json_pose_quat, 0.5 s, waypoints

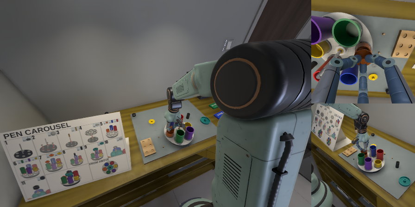R 401 -69 124, 1 0 -100, 45 89 0, 9, tips 0 -13 146, 11 7 145, -11 6 146. Base. Camera 51 177 649, 72 -30 -62, -38 -93 0
{"arm": {"position": [0.401, -0.069, 0.124], "rotation": [0.006, 0.229, 0.973, 0.000], "gripper": 0.009, "thumb": [0.000, -0.013, 0.146], "index": [0.011, 0.007, 0.145], "middle": [-0.011, 0.006, 0.146]}, "base": [0.000, 0.000, 0.000]}

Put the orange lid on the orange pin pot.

{"arm": {"position": [0.400, -0.069, 0.109], "rotation": [0.000, 0.229, 0.973, -0.004], "gripper": 0.008, "thumb": [0.000, 0.006, 0.134], "index": [-0.012, -0.008, 0.128], "middle": [0.012, -0.008, 0.129]}}
